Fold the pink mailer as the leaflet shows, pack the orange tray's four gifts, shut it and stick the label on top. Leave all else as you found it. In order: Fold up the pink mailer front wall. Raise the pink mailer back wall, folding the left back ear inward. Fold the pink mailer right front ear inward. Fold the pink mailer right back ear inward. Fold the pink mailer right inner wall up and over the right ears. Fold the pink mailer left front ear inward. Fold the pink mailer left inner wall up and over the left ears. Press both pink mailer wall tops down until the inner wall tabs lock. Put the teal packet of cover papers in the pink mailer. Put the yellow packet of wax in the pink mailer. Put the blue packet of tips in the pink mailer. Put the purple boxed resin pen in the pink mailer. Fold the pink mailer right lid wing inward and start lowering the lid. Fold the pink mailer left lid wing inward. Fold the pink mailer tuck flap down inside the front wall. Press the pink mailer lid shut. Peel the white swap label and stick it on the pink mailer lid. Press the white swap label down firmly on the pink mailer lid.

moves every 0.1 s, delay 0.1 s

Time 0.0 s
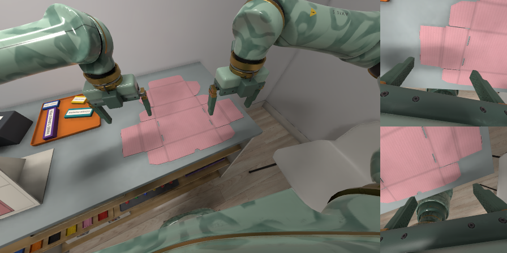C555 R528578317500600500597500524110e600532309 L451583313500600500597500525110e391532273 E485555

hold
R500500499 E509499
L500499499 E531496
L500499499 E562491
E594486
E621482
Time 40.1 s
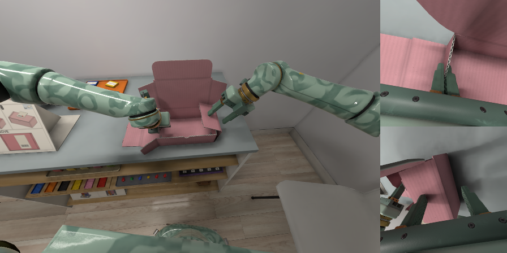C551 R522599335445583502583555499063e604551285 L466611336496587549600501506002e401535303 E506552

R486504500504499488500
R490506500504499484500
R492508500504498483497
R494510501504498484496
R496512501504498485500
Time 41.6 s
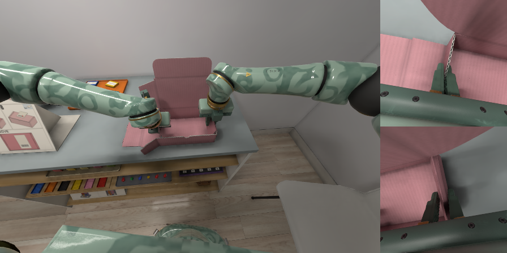C551 R520607335499599514600500508012e584536296 L466611336496587549600501506002e401535303 E506552

hold
hold
L500510499498501499500
hold
hold
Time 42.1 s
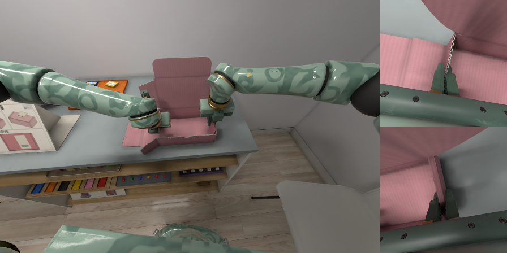C551 R521607335499599514600500508009e584536296 L466611336496587549600501506002e401535303 E506552

hold
hold
R499503501 L501506500499500499500
R499505500 L502502501499499500500
R500507500 L506499504499499499500
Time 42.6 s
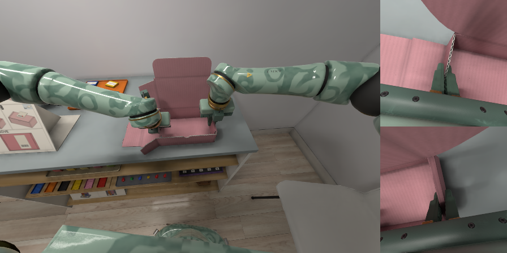C551 R521607335500599514600499508008e584536296 L466611336496587549600501506002e401535303 E506552

R500509499500500501500 L511496507498499498510
L516494508
L518495508498500499523
R499510499 L520498510498500499500
L523499513499500499509
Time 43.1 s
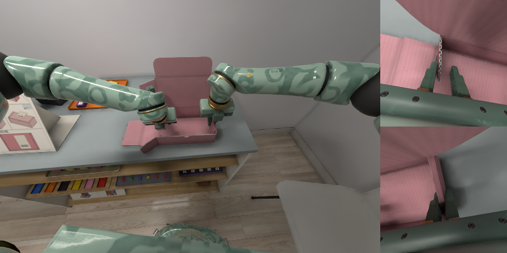C551 R521607335499599514600500507008e584536296 L473609339495588547600501509036e409534306 E506552

L520500517
L515500519
L508500512
hold
L500500502
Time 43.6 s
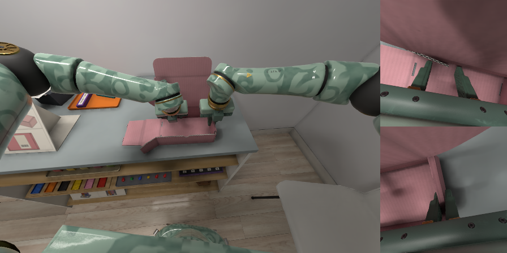C551 R521607336500599515600499507008e584536296 L480609346496589546600500509045e416535309 E506552

hold
L498499500
L493490492497499499500
L487481482492498498497
L483475476489497497500e476490490
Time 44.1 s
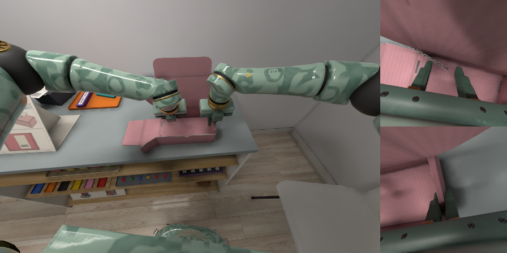C551 R521607336500599515600499507008e584536296 L478604343497591542599499511042e412532307 E506552

L482475472487495497488e474489488
L482477468486494497500e478489488
L483480462485493498481
L486487455484493498500
L489494449483494498489
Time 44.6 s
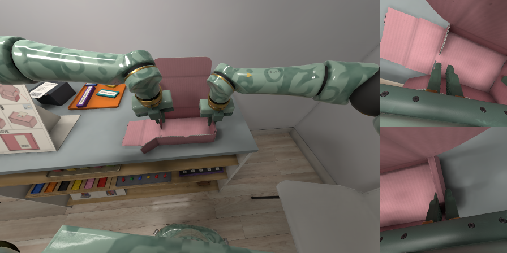C551 R521607336500599515600499507008e584536296 L469593323499599517597497523011e399528301 E506552

L491500446483495499500
L493505448484495500500
L494517462487494500500
L495529478490495499500
L492533495493497499500
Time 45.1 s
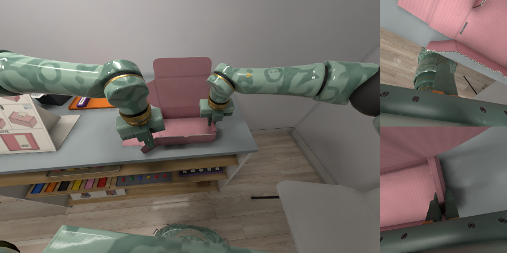C551 R521607336500599515600499507008e584536296 L466599301501600492595502532000e394534298 E506552

R500509499 L490530508495498500500
L485519519
L481509526500501500500
L483503531
L489501534
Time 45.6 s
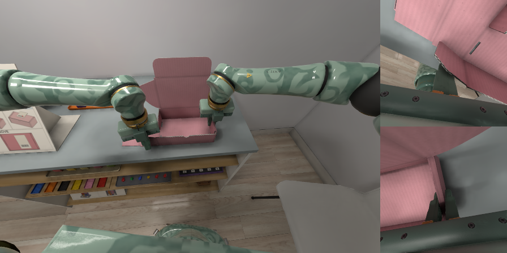C551 R521608336500599515600499507008e584536296 L457609311501599488594503533000e390538296 E506552

L501500534
L514500531
L525500523
L531500514
L531500503
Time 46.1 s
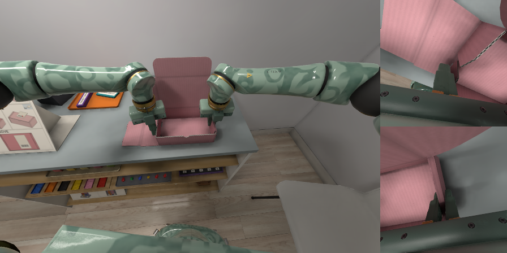C551 R521607336499599515600500507008e584536296 L466609325501599488594504533000e401538303 E506552

L528500493
L522500487
L517500485
L510500490
hold
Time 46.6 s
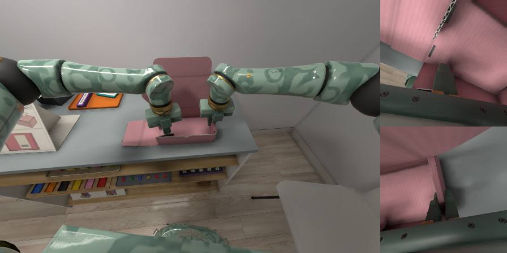C551 R521607336499599515600500507008e584536296 L477609320501599488594503533000e408539306 E506552

hold
hold
L500500500
L499499502
R500506499 L494491510502500498500
R500503499 L487483519504499496500
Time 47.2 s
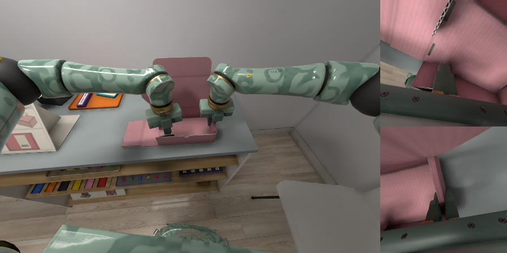C551 R521607335499599515600500507008e584536295 L476607321502599490594502533000e407538306 E506552

R500502499 L480478519505499494500
L475476516506499493500
L470478511506500492500
L465482507506500492500
R501502499499500502500 L459491505505499492500
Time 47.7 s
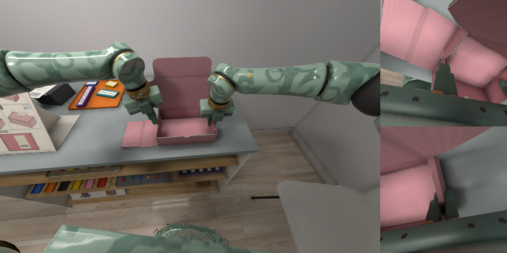C551 R521607335499599515600500508008e585536295 L461595329516599500593485533000e389535294 E506552

R502501499499500504500 L455499504504499491500
R502501500499500505500 L453504502503500491500
R502501500499500505500 L451506501502500491500
R502501500499500505500 L451507502502500491500
R502501499499501504500 L454509502502499492500
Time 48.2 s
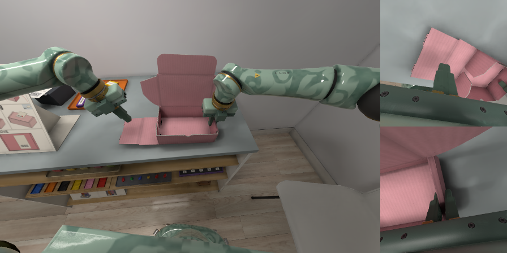C551 R522607335490599514599508508008e590539293 L434597330533594506589467532000e370540272 E506552

R501501499499501503500 L464514502502499493500
L476520502502500495500
L491527501
L505529501500500499500
L514520501499500500500
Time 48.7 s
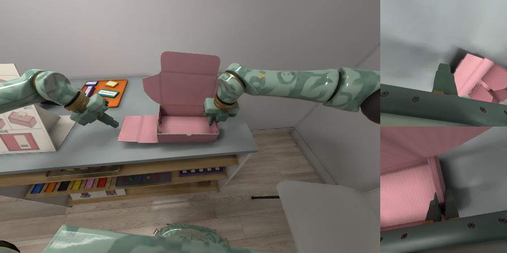C551 R522607335488598514599511507008e591539293 L424608331540591508586459532000e366543264 E506552

R500502500 L519508501
R500503500500500498500 L521493501500502500500
R499504499500500496500 L521482501501504500500
R498505499500499496500 L526477501502505499500e506492512
R497507499500499497500 L531478501503506498500
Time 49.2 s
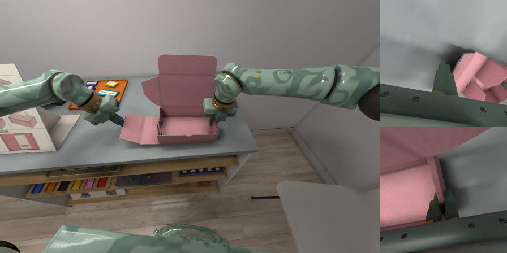C551 R522607335495599515600504507008e588537294 L435605332541591507587459527000e370543272 E506552

R497508499500499498500 L531482502503507497500
R497509499500500498500 L527488502503507494510
L523493502504506492500
L518497502504506492525
L517499502504505492500
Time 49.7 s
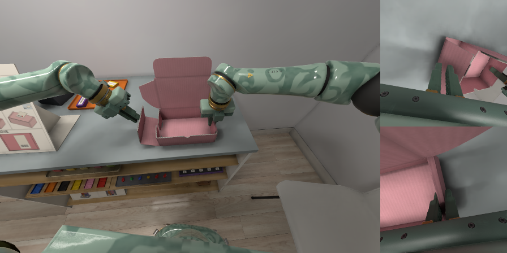C551 R522607335500599515600499508008e585536295 L448599333551586508585448513035e372543276 E506552

L519500502504504493525
L523500501502504496500
L525500501501503499508
L526499501501501501500
L524499501501500503495
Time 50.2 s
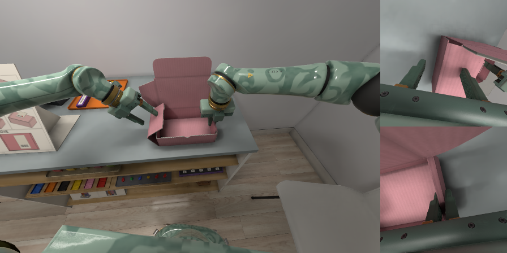C551 R521607335499599515600499508008e585536295 L461599334557582508582443506069e376545282 E506552

L521500502501499506500
L517501502501499509493
L513503501501499512500
L508505500501499515500
L505507500501499517500e523484520
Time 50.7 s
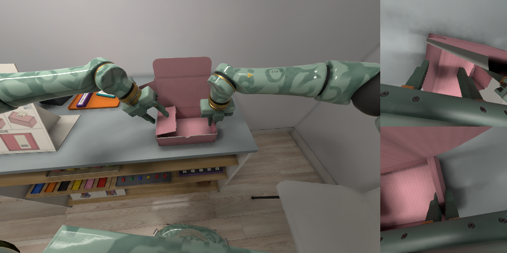C551 R522607336500599515600499508008e585536296 L469599334540591511591459507057e386541292 E506552

L502509501501499517497e524484519
L500510501501499516500
L498511501500499514496
L496511501500500512500
L494510500500500511493
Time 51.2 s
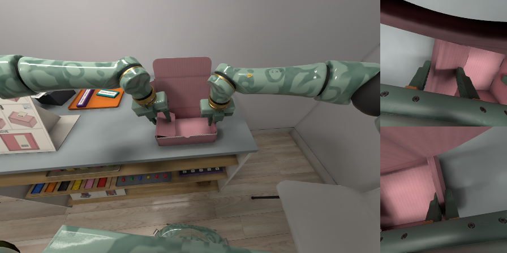C551 R521607336499599515600499508008e584536296 L469604335514598513599485508050e397535300 E506552

L493509500500500510500
L492507500501500509488
L493505500501500507500
L494503500500500505469
L495502500
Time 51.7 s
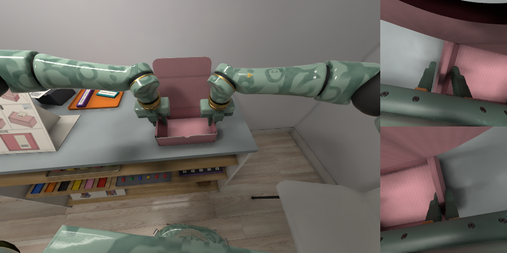C551 R521607335499599515600500508008e584536296 L466607334500599514600499508015e401532303 E506552

L496501500
L498501501
hold
hold
R500509504507500501508 L498503503508499500508
R500508508514500501500 L498505505515499501500
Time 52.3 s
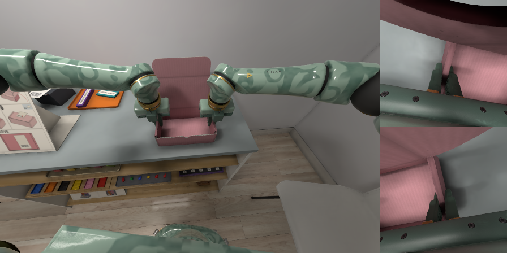C551 R521607335499599516600499508008e585536295 L465607334498599515600501508009e401532302 E506552

R500508511519500502508 L498507507518499501508
R501506511518500502500 L499508507518499500500
R501505510517500502500 L499508507517500500500
R501506508516501502500 L499508506516500500500
R501508506512501501500 L499510504512501500500
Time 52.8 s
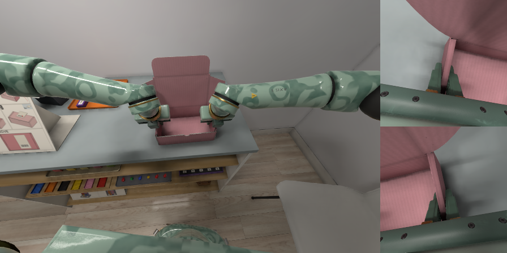C551 R520609340496589546600500510009e589538294 L465608338495589546600501510010e402532303 E506552

R501511505507501501500 L500512503507501500500
R501513504 L500514502
R502515502 L500515501
R502516501 L500514501
R502518501 L500515501
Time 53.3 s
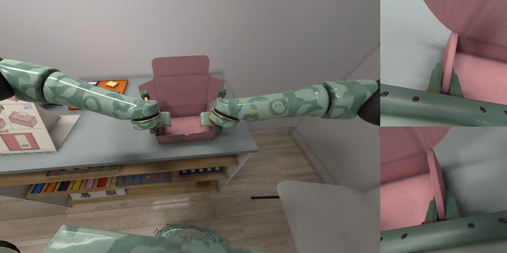C551 R520612341495584555600500510010e589541294 L465612339494584554599501510010e404535305 E506552

R502517502 L500515501
hold
hold
hold
R501515503 L499513502
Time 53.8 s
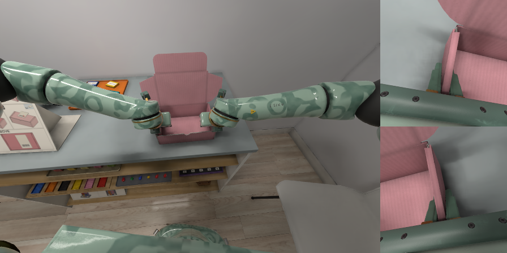C551 R520613341495585553600500509010e589541295 L465613339494585553599501510010e403535305 E506552

R501516503 L499514502
hold
R502517503 L500515502
hold
hold
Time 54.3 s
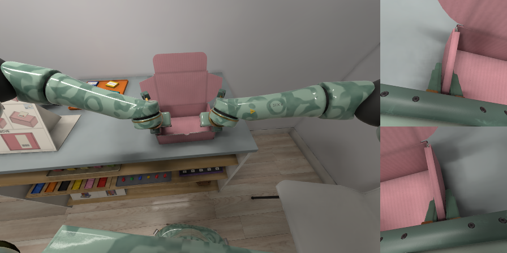C551 R520613341495585553600500509010e589541295 L465613339494585552599501510010e403535305 E506552

hold
R502515503503501496500 L498514502502502503500
R503515503503501491500 L497513502502502508500
R504514503504501489500 L496512502502501510500
R505513503504502487514 L495511502502500512514
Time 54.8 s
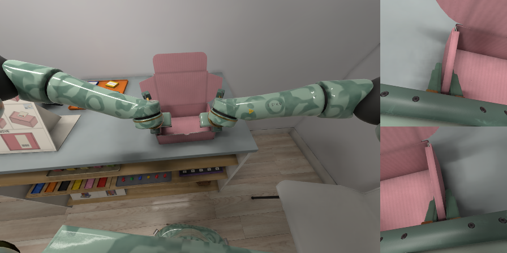C551 R521613341498585553599496511010e587540296 L465613339491585552600505508010e405534306 E506552

R506513503504503485500 L494510502502499515500
R504512503504503486500 L494509502502498515500
R502512503504503491500
L497511503503498506500
hold
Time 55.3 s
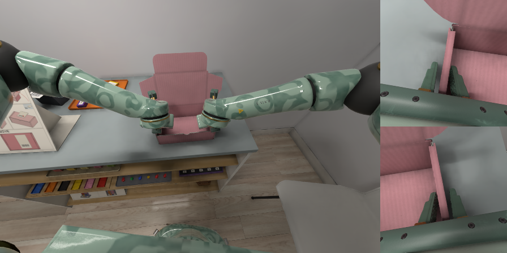C551 R522613341511584554597481511024e580536298 L464612338480584551598519507025e412531308 E506552

hold
hold
hold
L498510502
R501510502 L498507501
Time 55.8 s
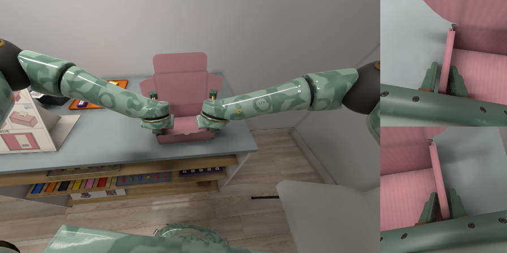C551 R522613341511583554597480511024e580536298 L463612339479583551598520507025e412531308 E506552

R500495497 L500492497
R499476491 L503474491
R498460488504501498500e499475497 L505459488
R498457485502501499500 L504456485501500501500
R503464486500503501500 L499460484498500498500
